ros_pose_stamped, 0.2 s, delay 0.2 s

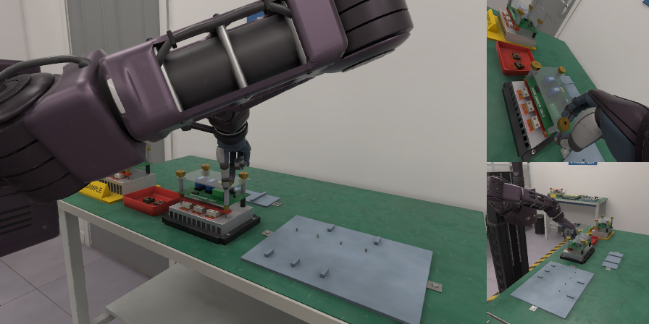R 443 -90 126, -1 -1 -100, 87 50 -1, 26, tips 13 20 105, 20 58 105, 6 58 105, -8 34 54, -18 33 49. Base. Camera -59 -476 324, 80 55 -24, 57 -82 2
pose: {position: {x: 0.4426, y: -0.0900, z: 0.1258}, orientation: {x: -0.502, y: -0.865, z: 0.006, w: 0.000}}
gripper: {position: 0.0257}
thumb: {thumb_x: 0.0128, thumb_y: 0.0197, thumb_z: 0.1046}
index: {index_x: 0.0197, index_y: 0.0581, index_z: 0.1052}
middle: {middle_x: 0.0055, middle_y: 0.0578, middle_z: 0.1051}
ring: {ring_x: -0.0083, ring_y: 0.0341, ring_z: 0.0538}
little: {little_x: -0.0177, little_y: 0.0326, little_z: 0.0488}
base: {forward: 0.0000, left: 0.0000, turn_left: 0.000}

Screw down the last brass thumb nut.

pose: {position: {x: 0.4437, y: -0.0893, z: 0.1266}, orientation: {x: -0.163, y: -0.987, z: 0.001, w: 0.000}}
gripper: {position: 0.0255}
thumb: {thumb_x: 0.0127, thumb_y: 0.0198, thumb_z: 0.1046}
index: {index_x: 0.0196, index_y: 0.0580, index_z: 0.1052}
middle: {middle_x: 0.0055, middle_y: 0.0579, middle_z: 0.1051}
ring: {ring_x: -0.0084, ring_y: 0.0341, ring_z: 0.0549}
little: {little_x: -0.0177, little_y: 0.0326, little_z: 0.0495}
base: {forward: -0.0001, left: 0.0001, turn_left: 0.000}
